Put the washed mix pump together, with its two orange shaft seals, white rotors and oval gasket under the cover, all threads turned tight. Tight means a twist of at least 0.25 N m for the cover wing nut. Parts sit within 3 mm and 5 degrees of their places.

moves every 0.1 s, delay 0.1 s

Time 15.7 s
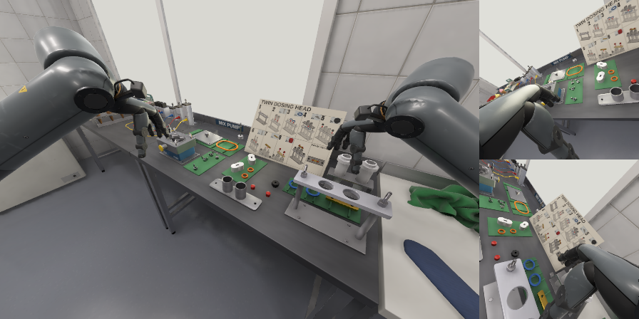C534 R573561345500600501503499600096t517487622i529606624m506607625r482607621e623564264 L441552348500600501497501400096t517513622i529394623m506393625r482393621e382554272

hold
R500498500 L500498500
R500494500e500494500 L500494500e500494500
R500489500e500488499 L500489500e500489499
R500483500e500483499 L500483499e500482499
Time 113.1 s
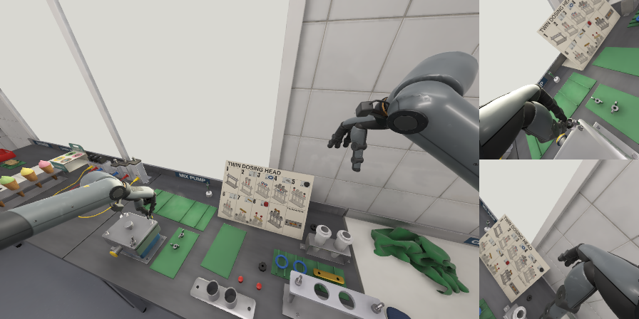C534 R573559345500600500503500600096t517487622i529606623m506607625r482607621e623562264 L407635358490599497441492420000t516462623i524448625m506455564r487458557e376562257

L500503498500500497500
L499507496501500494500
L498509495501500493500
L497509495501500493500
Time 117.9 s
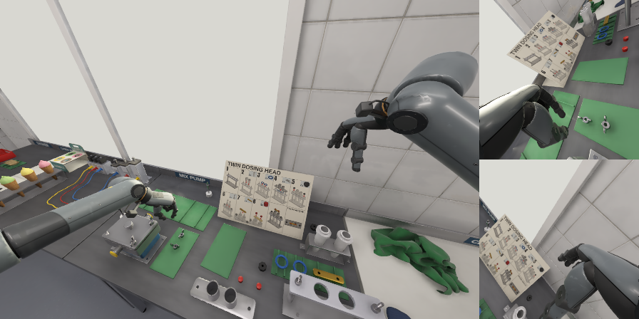C534 R573559345501600501503499600096t517487622i529606623m506607625r482607621e623562264 L427645359494600500416495447006t517470623i525438625m506456575r487460566e380574265

L522530501501515502500
L517527502501512502500
L511524502501509502500
L506520501
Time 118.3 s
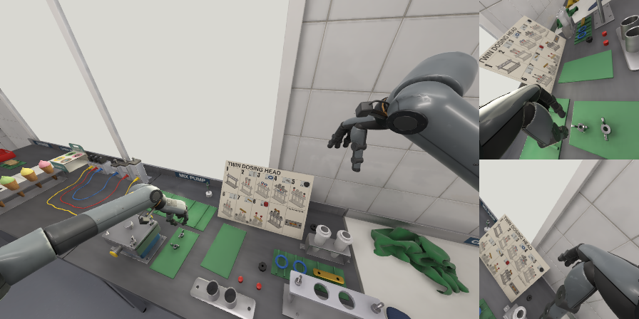C534 R573559345500600500503500600096t517487622i529606623m506607625r482607621e623562264 L435659360490599503406492466006t517470623i525438625m506456575r487460566e388583273

L503514499
L500506499500500500500
hold
L500499500
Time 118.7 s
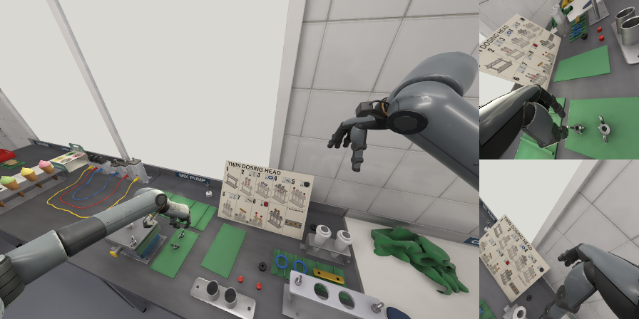C534 R573559345500600500503499600096t517487622i529606623m506607625r482607621e623562264 L436663360490599503406492467006t517470623i525438625m506456575r487460566e389585274

hold
L500505501t500502500i500498500
L499515502
L499521501
L500520500
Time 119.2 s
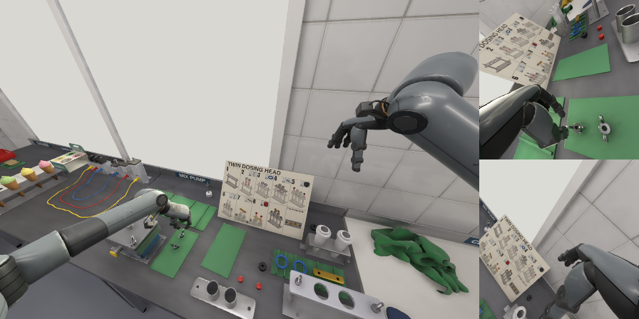C534 R573559345500600501503499600096t517487622i529606623m506607625r482607621e623562264 L436665361490599503406492467008t517471623i525437625m506456575r487460566e390587274

L500514500
hold
hold
hold
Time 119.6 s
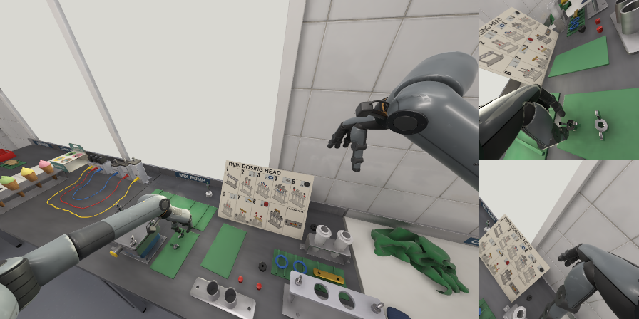C534 R573559345500600500503500600096t517487622i529606623m506607625r482607621e623562264 L436671361490599503406492467009t517472623i525436625m506456575r487460566e392590275

Lt500496500i499505500
hold
Lt500496500i499505500
L500500500t500497501i499505500
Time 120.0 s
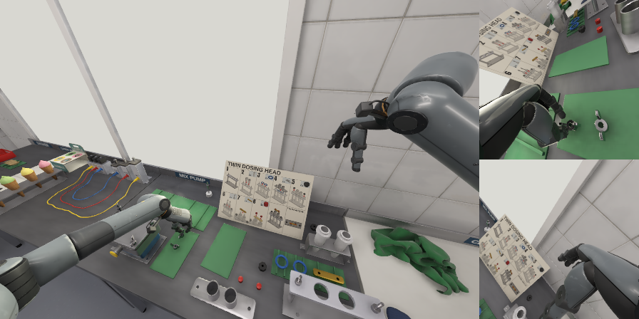C534 R573559345500600500503500600096t517487622i529606623m506607625r482607621e623562264 L436671361490599503406492467004t517468623i525440625m506456575r487460566e392590275

Lt500497500i499505500
Lt500496500i499506500
Lt500495500i499506500
hold
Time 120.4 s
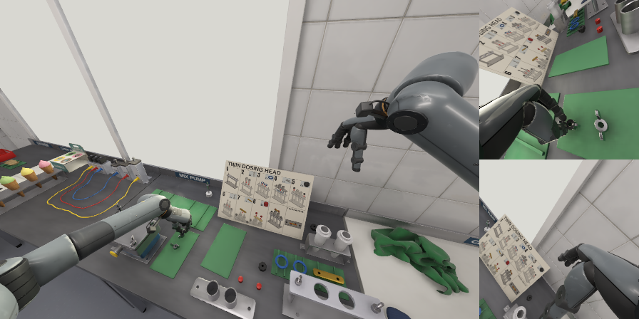C534 R573559345500600500503500600096t517487622i529606623m506607625r482607621e623562264 L436671361490599503406492467000t517465624i524446626m506456575r487460566e392590275

Lt501498499i500504498
Lt501494498i499507497m500500498r500500498
L499494501500499500500t502489496i499509496m500500497r500500497
L498483502t502488496i500507497m500500497
